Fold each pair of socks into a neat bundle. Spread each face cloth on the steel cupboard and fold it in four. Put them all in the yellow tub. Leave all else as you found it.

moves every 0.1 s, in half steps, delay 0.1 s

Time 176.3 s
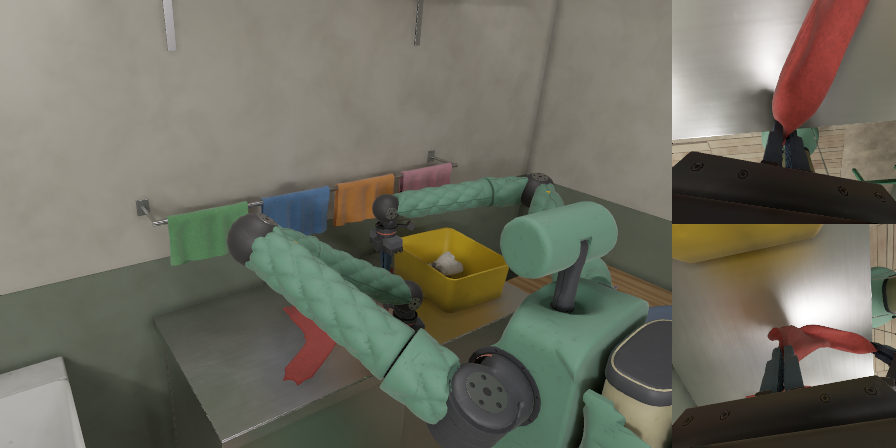C524 R546699608506600504554500416004e669633625 L554739546500600501597500526006e464617487

R506500489 L512500481
R507500490 L511500482
R507500490 L511500482
R507500490 L512500481
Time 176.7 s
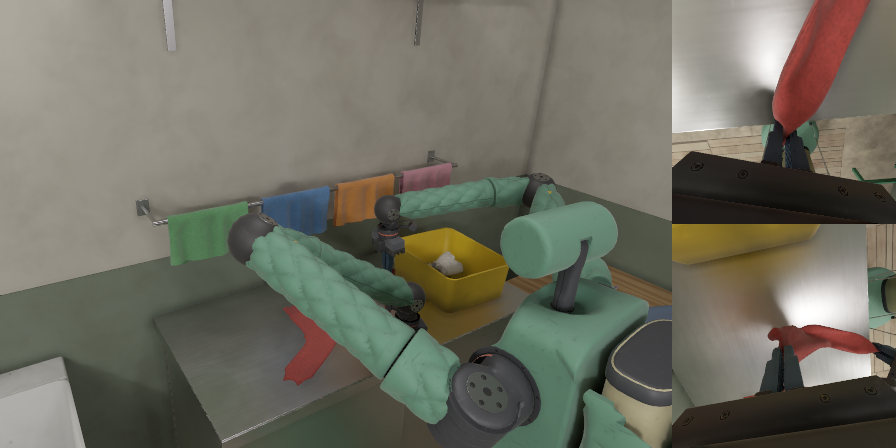C524 R547699607506600504554500416004e670633625 L555739544500600501597500526006e465617487

R508500488 L512500481
R508500488 L511500482
R506500489 L509500483
R506500492 L509502483
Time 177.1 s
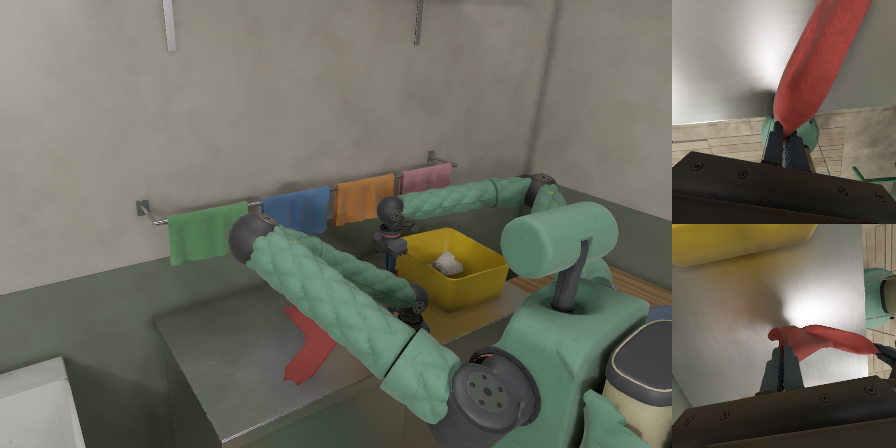C524 R549699605506600504554500416004e672633625 L557739541500600501597500526005e465617487

R506500492 L509500483
R506500489 L511500485
R508500488 L511500485
R506500489 L509500483
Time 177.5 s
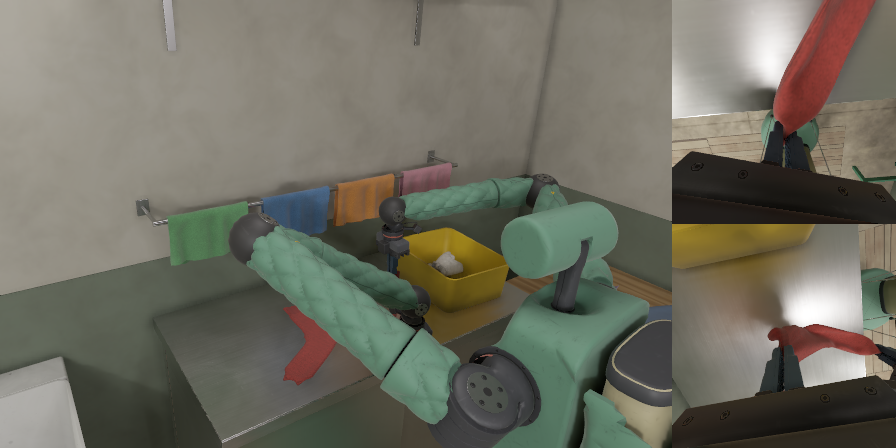C524 R551699604506600504554500416004e673634625 L558739539500600501597500526005e465617488

R505500490 L506500489
hold
hold
hold
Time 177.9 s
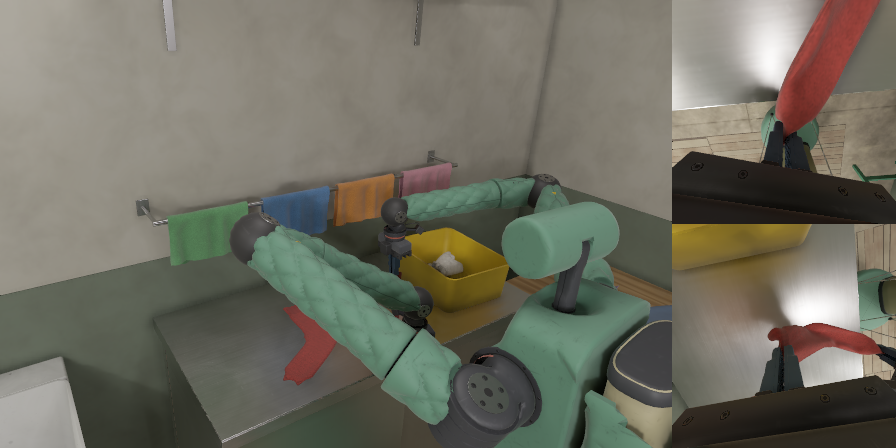C524 R552699603506600504554500416004e673634625 L559739537500600500597500526005e465617488

R500500497
L502500496
hold
R502498496 L502500496
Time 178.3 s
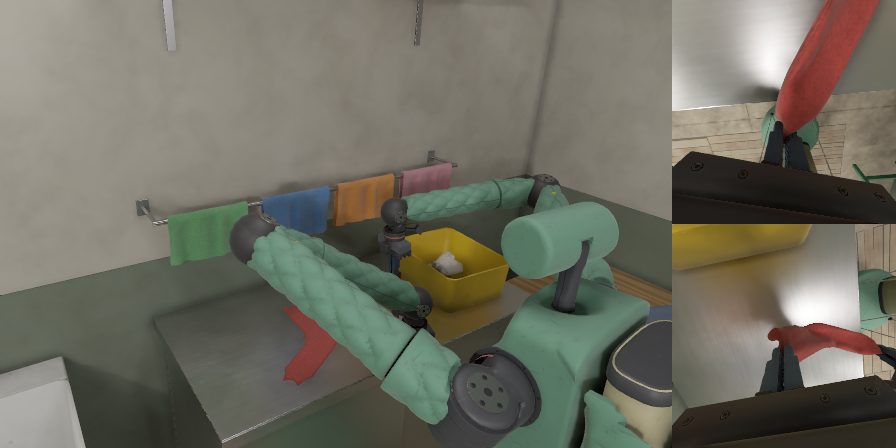C524 R552699603506600504554500416004e674634625 L559739537500600500597499526005e465617488

hold
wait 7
L502498496
L502494496
L501490499
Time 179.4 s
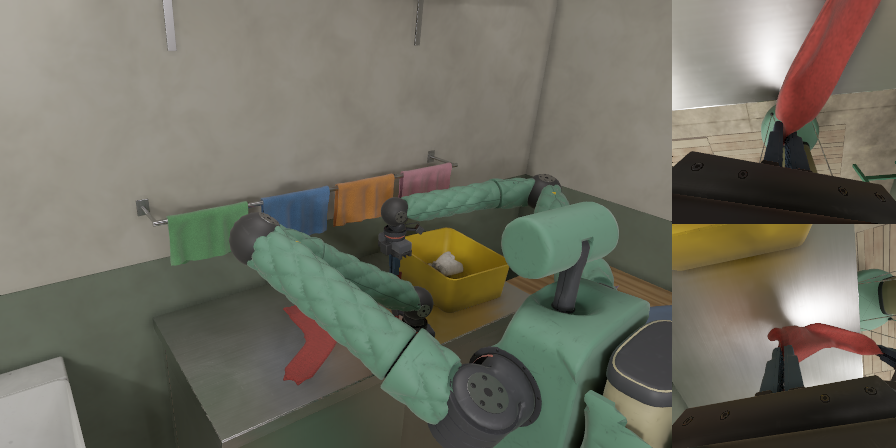C524 R552699603506600504554500416004e674634625 L559739537500600500597499526005e465616487

L501488499
L501488499e493506495
L500490497
L500490497
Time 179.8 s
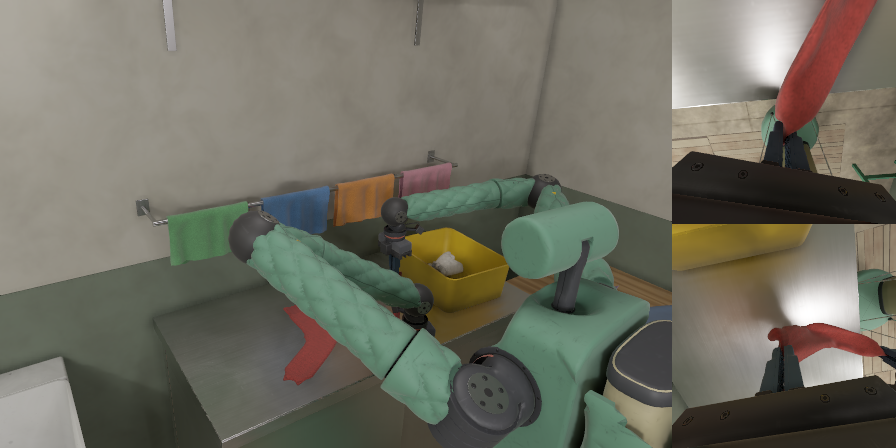C524 R552699603506600504554500416004e674634625 L559736537500600500597499526005e465615486

L501490499
L501488499
L501490499
L500490497
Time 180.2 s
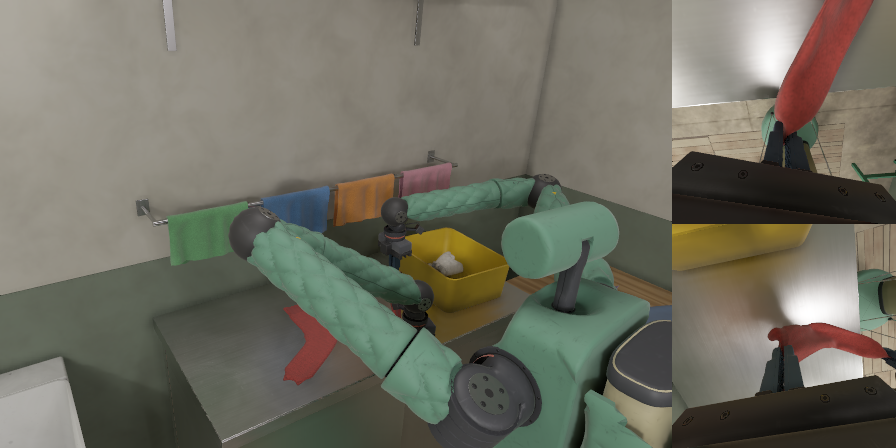C524 R552699603506600504554500416004e674634625 L559733537500600500597500526005e465613485

L500490497
L501488499
L501488499
L501488499
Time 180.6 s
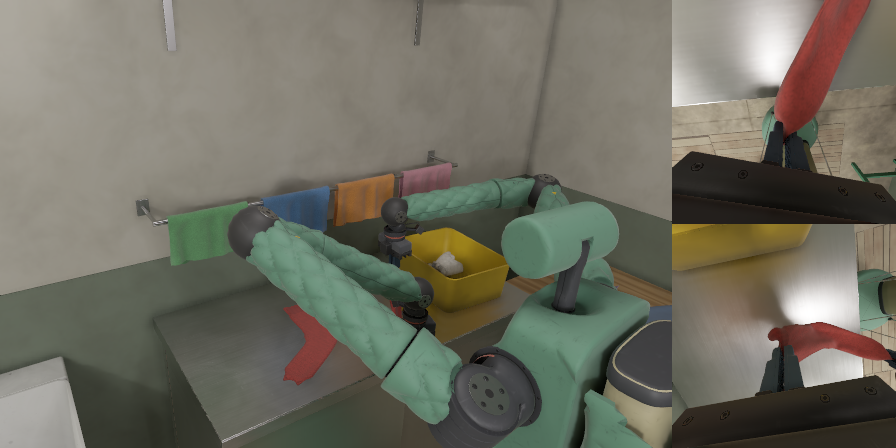C524 R552699603506600504554500416004e674634625 L559731537500600500597500526005e465612484

L501490499
L500490497
L500490497
L500492497
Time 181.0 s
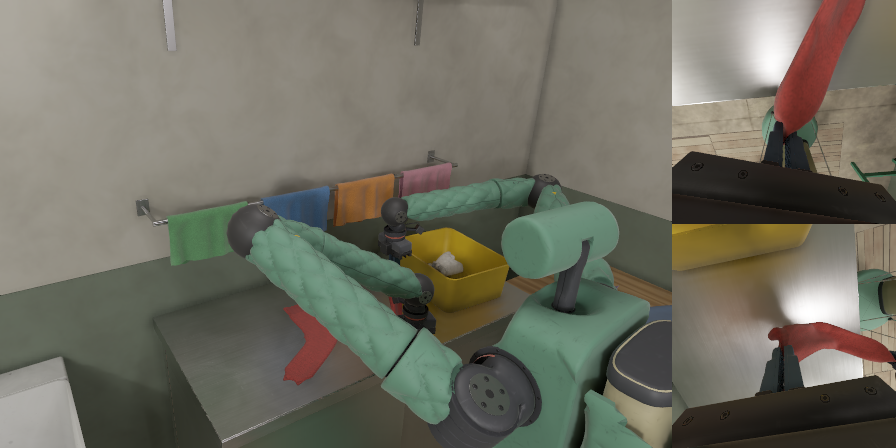C524 R552699603506600504554500416004e674634625 L559728537500600500597499526005e465610482

hold
R502500496500500500495
hold
hold
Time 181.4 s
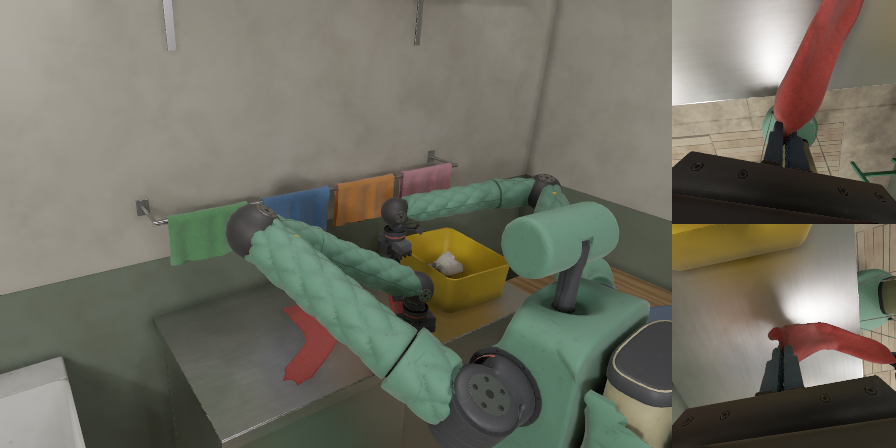C524 R552699603506600504554500416004e674634625 L559728538500600500597499526005e465610482

hold
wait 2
R497500497 L501496499
R497498500 L500488500
R494498503 L496476504500502500500
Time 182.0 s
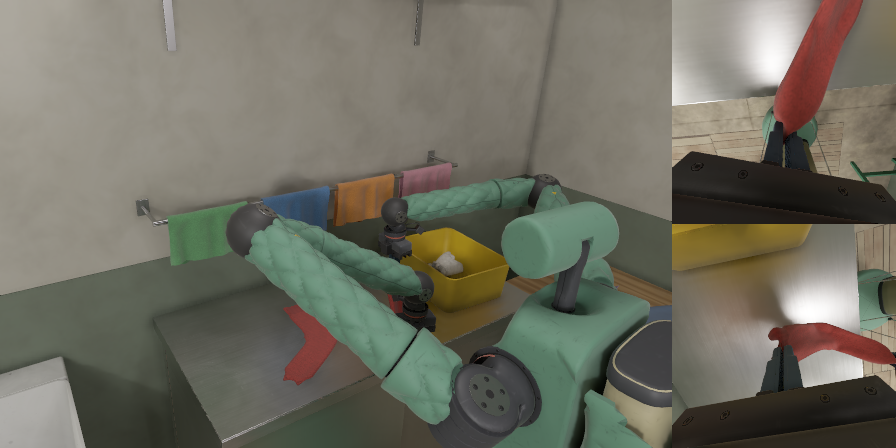C524 R552699603506600504554500416002e674634625 L559727538500600500597500526005e465610482

R494498505 L491464505500504500500e489502483
R491500508 L487454507501506501500
R490500512 L484450506501506501500
R487500515 L479452506500508500500
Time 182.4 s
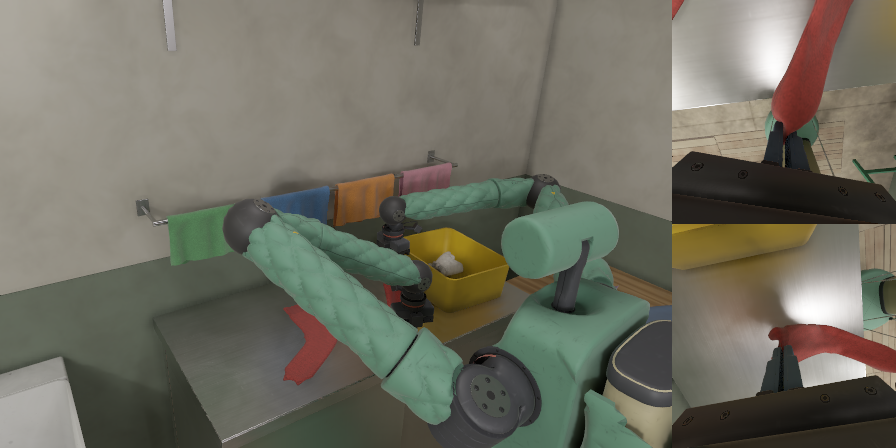C524 R550699606506600504554500416002e673634625 L556718539500600501598500522005e464604476

R482500519499498501500 L473454509500510500500
R472500517e453510505 L464460506500512500500
R465502516 L459466503499516501500
R457502510 L453470497500518500500
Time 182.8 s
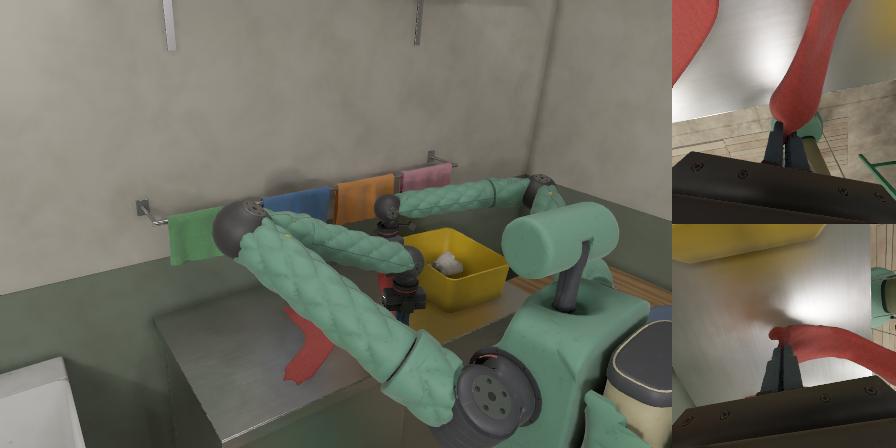C524 R545699610506600503555500416002e668634626 L549709541500600500599500513005e460603466

R454502507 L451474494500516500500e469524461
R450500502 L451478491500514500500e472524461
R448500502 L449480490500514500500e472528461
R446502501 L449486490500516500500
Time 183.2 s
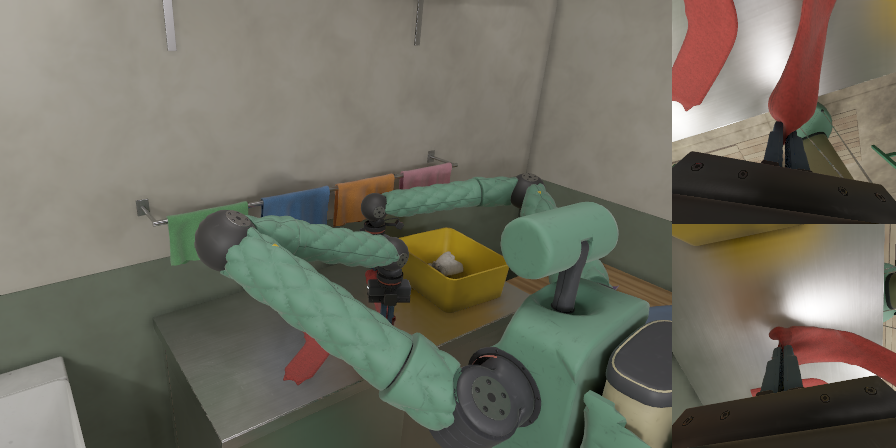C524 R536700611506600503555500416002e661634626 L539704540500600500600500502005e456604457

R448502499 L448488488500516500500
R446502498 L447492487500516500500
R445502496 L448496485501514501500
R444502495e412516494 L447498484500514503500
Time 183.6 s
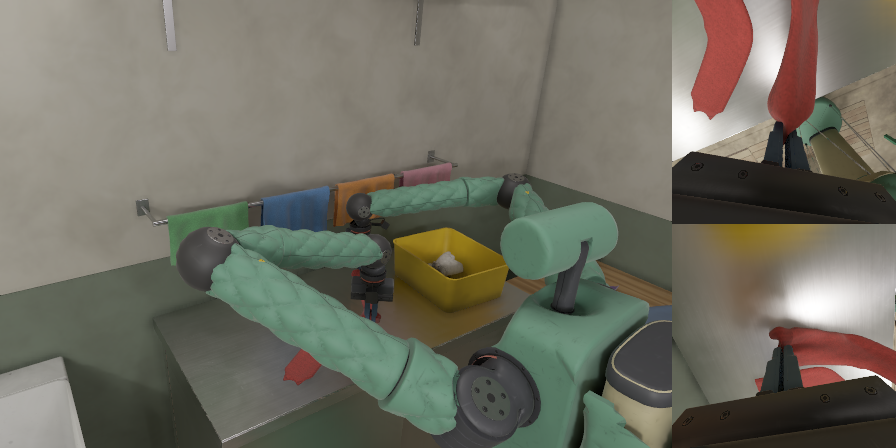C524 R524700612506600503555500416002e650634625 L527702538500600500600500491005e451608446

R445502494e415512491 L448498482499516501500
R445502494 L448498482500516500500
R448504491 L450500481500514500500e480534469
R447502489 L451500483500514500500e483530472
